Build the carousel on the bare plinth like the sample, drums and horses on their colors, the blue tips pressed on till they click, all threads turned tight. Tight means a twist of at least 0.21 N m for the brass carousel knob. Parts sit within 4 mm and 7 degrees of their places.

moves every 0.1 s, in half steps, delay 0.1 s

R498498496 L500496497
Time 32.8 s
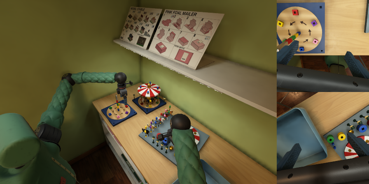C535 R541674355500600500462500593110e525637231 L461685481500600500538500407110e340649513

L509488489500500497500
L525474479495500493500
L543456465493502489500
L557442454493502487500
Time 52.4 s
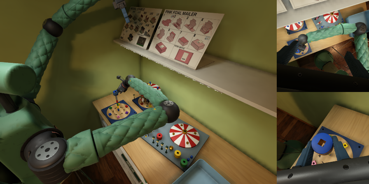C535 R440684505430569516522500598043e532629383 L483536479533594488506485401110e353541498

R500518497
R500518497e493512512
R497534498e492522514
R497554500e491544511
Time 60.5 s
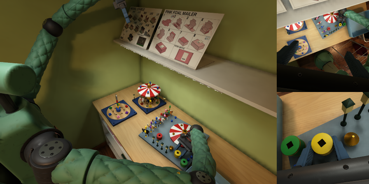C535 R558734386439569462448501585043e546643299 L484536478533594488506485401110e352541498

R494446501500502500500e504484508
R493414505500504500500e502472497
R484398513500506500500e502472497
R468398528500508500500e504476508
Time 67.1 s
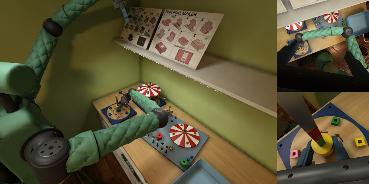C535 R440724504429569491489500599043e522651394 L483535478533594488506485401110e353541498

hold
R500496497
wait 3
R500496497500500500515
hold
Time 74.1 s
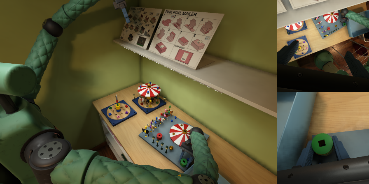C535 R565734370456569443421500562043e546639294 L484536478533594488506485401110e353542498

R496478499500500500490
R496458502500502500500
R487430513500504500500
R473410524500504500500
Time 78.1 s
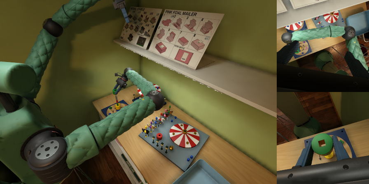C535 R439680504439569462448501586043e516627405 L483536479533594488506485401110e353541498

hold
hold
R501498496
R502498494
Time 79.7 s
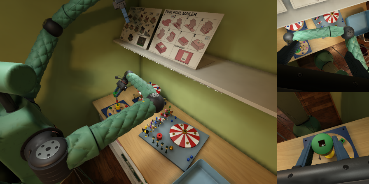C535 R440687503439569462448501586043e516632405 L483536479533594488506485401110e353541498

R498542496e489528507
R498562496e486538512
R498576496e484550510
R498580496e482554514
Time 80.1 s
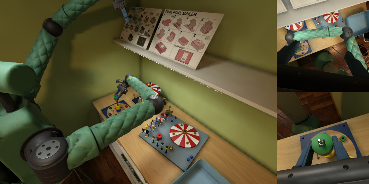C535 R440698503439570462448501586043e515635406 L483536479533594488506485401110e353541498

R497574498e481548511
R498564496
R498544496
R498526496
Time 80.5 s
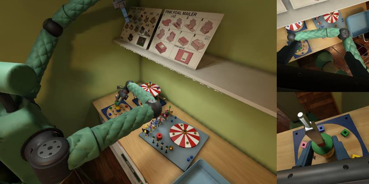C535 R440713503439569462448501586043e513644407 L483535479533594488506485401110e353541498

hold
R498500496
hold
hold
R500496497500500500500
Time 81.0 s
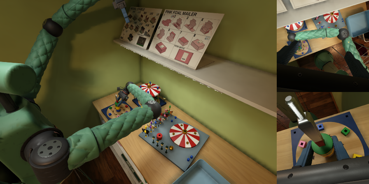C535 R440715503438569462448501586043e513646407 L483535479533594488506485401110e353541498

hold
hold
hold
R500498497500500500515
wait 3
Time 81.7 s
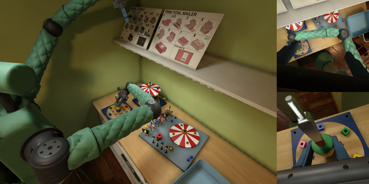C535 R440715503438569462448501586053e513646407 L483535479533594488506485401110e353541498

R501496498
R509484502501500498500
R519470508
R531448512500502500500
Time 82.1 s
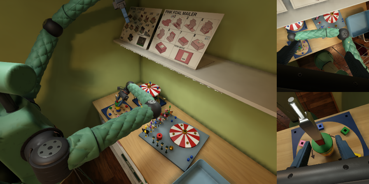C535 R441714504439570462448501586058e513646407 L483536479533594488506485401110e353541498

R541430509500506500500
R555436482502512501500e530474472
R570454451502518501500
R575472434500520500500
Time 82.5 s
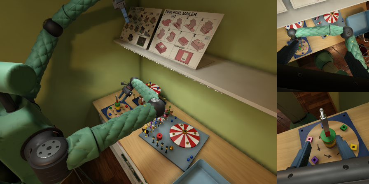C535 R451701503436570467454500589058e518639402 L483536479533593488506485401110e353541498

R576478433500520500500
R575482434500520500500e550494417
R576482433500520500500e547492415
R575482432500520500500e544498410
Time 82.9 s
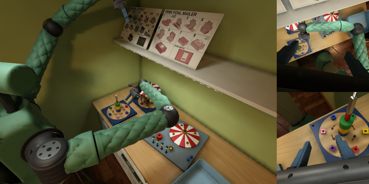C535 R470697487432570479470500595058e535635377 L484536478533594488506485401110e353541498

R576486430500520500500e539498409
R575490432500520500500e533502414
R575490432499520502500e528502413
R573496430499520502500e524504412
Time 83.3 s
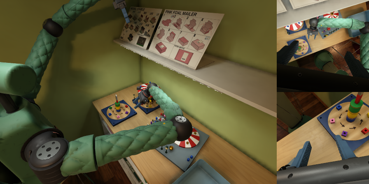C535 R485695474429570488483499599058e542633359 L484535478533594488506485401110e353541498

R573502430500520500500e520506414
R569510432500520500500e515508420
R566518433500520500500
R564526428500520500500
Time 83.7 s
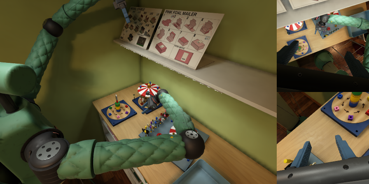C535 R503697457428569501501499600058e548633332 L484536478533594488506485401110e353541498

R564530428500520500500
R561532426498520499500e501514424
R558532426498520499500e499510428
R557534428500518500500e496510431
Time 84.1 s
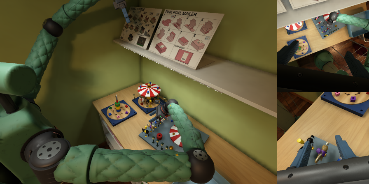C535 R516704443429569511515500599058e548635316 L484535478533594488506485401110e353541498

R556538427500516500500
R551550433
R539564447
R524568463
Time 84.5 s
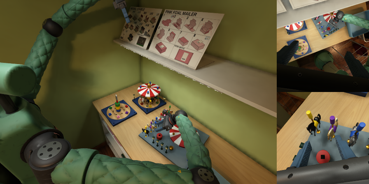C535 R528714428430569517523500597058e547637300 L484535478533594488506485401110e353541498

R510556485
R500532497
hold
R497496498501502498500
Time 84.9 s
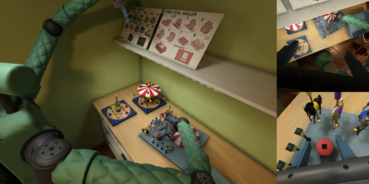C535 R530725425430569517523500597058e546642298 L484536478533594488506485401110e353542498

hold
hold
hold
hold
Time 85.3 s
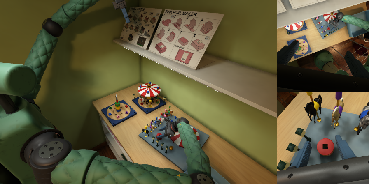C535 R530725424430569518524499597058e546642297 L484535478533594488506485401110e353542498

R498496503
R496496505e503502522
Re503502522
hold
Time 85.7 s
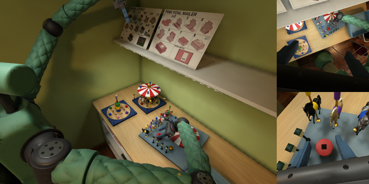C535 R530725425430569518524499597058e546642298 L484535478533594488506485401110e353541498

hold
hold
R497508500
R498520499
R497530498497498500500
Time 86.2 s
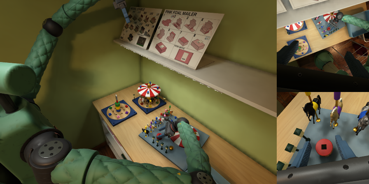C535 R530726425430569518524499597058e546642298 L484535478533594488506485401110e353541498

R497532498
R497528500
R498518499
R497506500
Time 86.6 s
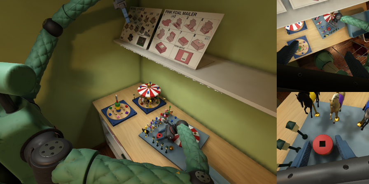C535 R530733425430569516523501597058e546645301 L484536478533594488506485401110e353541498

R496500499
R496498499500500500460
R498496499500500500460
R497496500501500498460
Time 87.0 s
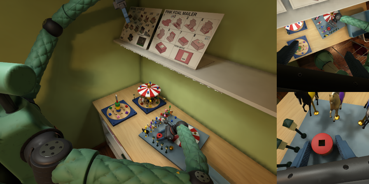C535 R530734425430569516523500597058e546646301 L484535478533594488506485401110e352541498

R497496500501500498460
R497498500500500500490
R497498500500500500490
R497494500500500500490
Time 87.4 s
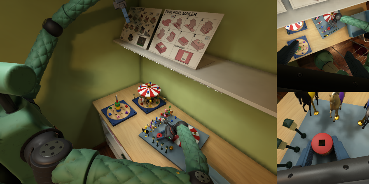C535 R530734425430569517523500597043e546646301 L484535478533594488506485401110e353541498

R497480500
R497460498500498500500e504486514
R497430498498490499500
R497404498498484499500
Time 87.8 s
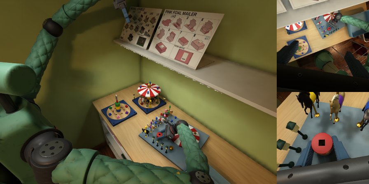C535 R530731425430569516523500597043e546644300 L484536478533594488506485401110e353541498

R489394501500480500500
R481396508500480500500e506470531
R466402524500480500500e507470546
R452418538500478500500e507480565
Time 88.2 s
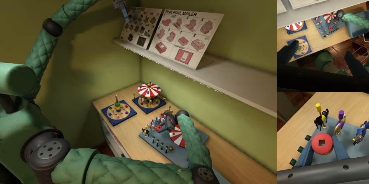C535 R528707426429570506508500600043e548634303 L484535478533594488506485401110e352541498

R436438552499478502500e507490585
R427456560499480502500e504496588
R422466566500480500500e501498595
R421474565500480500500e497504600
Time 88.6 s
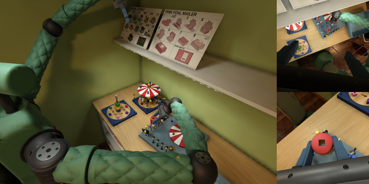C535 R516696436428569495494501600043e549631314 L484535478533594488506485401110e353542498

R419474566502480501500e494504605
R421478565502480501500e490504607
R421478565500480500500e486500608
R419476566500480500500e480500612
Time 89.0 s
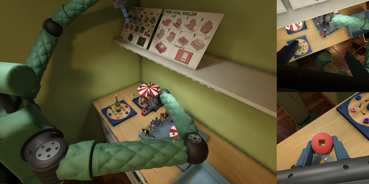C535 R500691450429569484478500598043e548631334 L484536478533594488506485401110e353541498

R422476566500480500500e476500611
R419476566501480498500e471500614 Le520510501
R422480563501480498500e466502611
R423474564500480500500
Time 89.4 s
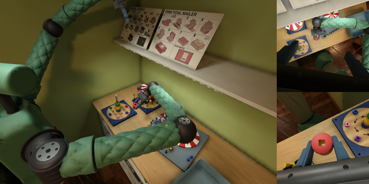C535 R481686466434569472462500592043e541628361 L484535478533594488506485401110e353541498

R421478565500480500500
R422478566500482500500e448506614
R421476568500480500500e442498612 Le518506504
R423478564501480498500e438498607
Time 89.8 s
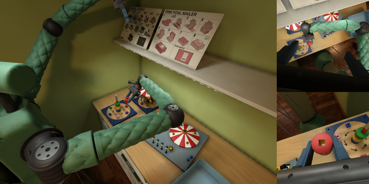C535 R464682481438569462448501586043e531627383 L484535478533594488506485401110e353540498

R423478564501480498500e433502607 Le519510502
R423476564502480501500e427500605
R426480561500482500500
R431484558500482500500
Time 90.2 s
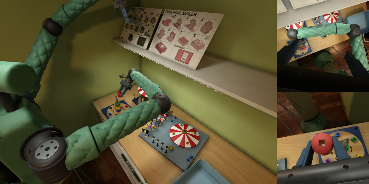C535 R448678496445569454436500577043e517626404 L483536479533594488506485401110e353542497

R455500538500488500500
R479520514
R496518499502500501500
hold
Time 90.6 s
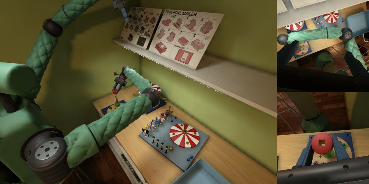C535 R439679503449569449430501572043e511627411 L483535479533593488506485401110e353541497

hold
R500496497
hold
hold
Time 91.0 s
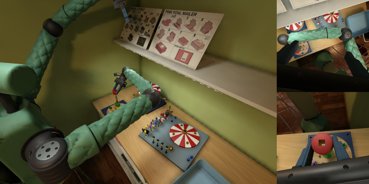C535 R440680503448569450430500572043e511628411 L483536478533594488506485401110e353541497

R501498496
R503496492
hold
R501496496
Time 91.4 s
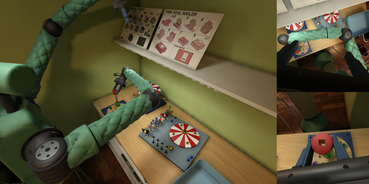C535 R440680503448569450430500572043e511628411 L483536479533594488506485401110e353541497

hold
hold
R500508497500498500500
R500518497
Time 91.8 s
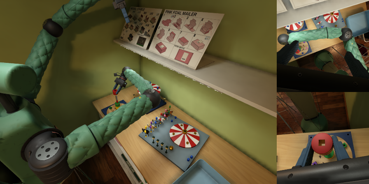C535 R440680503448569450430500572043e511628411 L483535479533594488506485401110e353541497

R500526497501498498500e485516516
R502526497501498498500
R501520496
R498516496500498500500
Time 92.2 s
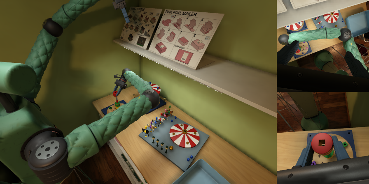C535 R440685503450570449429500571043e510629412 L483535479533594488506485401110e353541497

R498520496
R498530496
R498546496
R497562495
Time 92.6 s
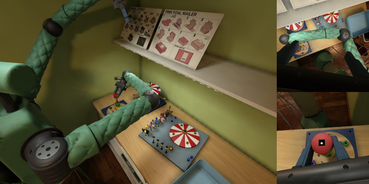C535 R440691503450570449429501570043e509633412 L483536479533594488506485401110e353541498

R497568495e482542514
R497558495
R497538495
R497522495
